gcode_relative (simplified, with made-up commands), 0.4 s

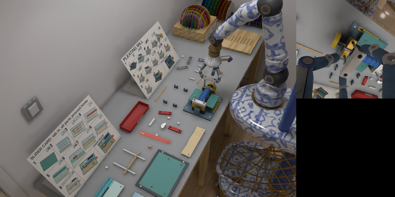R 380 -18 152, 0 8 -100, -2 100 8, 61, tips 0 -23 143, 43 17 146, -43 16 146. Base. Camera -43 1120 1290, 42 -54 -73, -84 -53 -9

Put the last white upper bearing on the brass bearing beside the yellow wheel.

G91 G1 X0.4 Y1.0 Z-9.2 A1.5 B0.0 C0.3 S46.0
